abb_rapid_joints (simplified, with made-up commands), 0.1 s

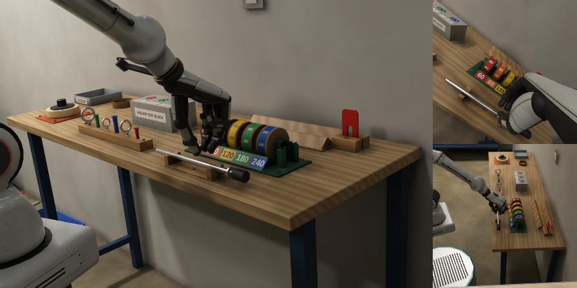R joints 25 -9 137 6 18 -19, 494 -163 70, 0 0 -100, 94 -34 0, 10, tips 22 53 174, 33 84 177, 9 84 176, -14 57 91, -31 56 82. Torso joints 465. Base. Camera -441 -742 417, 83 48 -30, 47 -88 -9
MoveAbsJ [24.6,-9.3,136.8,5.9,18.2,-18.8], v10, fine, tool0;
g_MoveTo 10.1;
Set_thumb [22.5,52.6,173.8];
Set_index [32.8,83.7,176.6];
Set_middle [9.0,84.2,175.9];
Set_ring [-13.9,57.1,90.6];
Set_little [-30.6,56.1,81.6];
Set_torso [464.9];
Set_base [0.0,0.0,0.0];

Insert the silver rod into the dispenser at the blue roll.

MoveAbsJ [24.7,-9.3,136.8,6.0,18.4,-19.0], v10, fine, tool0;
g_MoveTo 23.7;
Set_thumb [21.5,43.6,176.2];
Set_index [33.5,88.7,177.5];
Set_middle [9.1,88.7,177.3];
Set_ring [-14.3,56.9,94.2];
Set_little [-30.3,55.5,84.9];
Set_base [0.1,0.1,0.0];
